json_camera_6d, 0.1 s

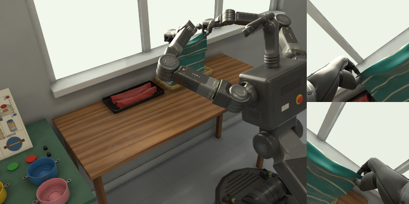R 319 -418 1803, -15 62 77, -55 -70 45, 0, tips 15 41 123, 16 55 124, 7 45 63, -11 43 56, -22 42 51. L 104 -332 1692, -16 62 77, 55 70 -45, 0, tips 16 -40 123, 16 -55 124, 7 -45 63, -10 -43 56, -22 -42 51. Base. Camera 937, -6 -83 -55
{"right": {"position": [0.319, -0.418, 1.803], "rotation": [-0.823, 0.357, -0.443, -0.549, -0.702, 0.454], "gripper": 0.000, "thumb": [0.015, 0.041, 0.123], "index": [0.016, 0.055, 0.124], "middle": [0.007, 0.045, 0.063], "ring": [-0.011, 0.043, 0.056], "little": [-0.022, 0.042, 0.051]}, "left": {"position": [0.104, -0.332, 1.692], "rotation": [0.822, -0.352, 0.447, 0.548, 0.703, -0.453], "gripper": 0.000, "thumb": [0.016, -0.040, 0.123], "index": [0.016, -0.055, 0.124], "middle": [0.007, -0.045, 0.063], "ring": [-0.010, -0.043, 0.056], "little": [-0.022, -0.042, 0.051]}, "base": [0.000, 0.000, 0.000]}

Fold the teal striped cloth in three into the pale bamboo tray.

{"right": {"position": [0.323, -0.422, 1.793], "rotation": [-0.823, 0.357, -0.442, -0.549, -0.701, 0.456], "gripper": 0.000, "thumb": [0.017, 0.050, 0.120], "index": [0.018, 0.045, 0.121], "middle": [0.006, 0.045, 0.063], "ring": [-0.011, 0.043, 0.056], "little": [-0.022, 0.041, 0.051]}, "left": {"position": [0.108, -0.334, 1.682], "rotation": [0.822, -0.352, 0.447, 0.548, 0.702, -0.455], "gripper": 0.000, "thumb": [0.016, -0.049, 0.120], "index": [0.017, -0.047, 0.121], "middle": [0.007, -0.045, 0.063], "ring": [-0.010, -0.043, 0.055], "little": [-0.021, -0.041, 0.051]}, "base": [0.000, 0.000, 0.000]}
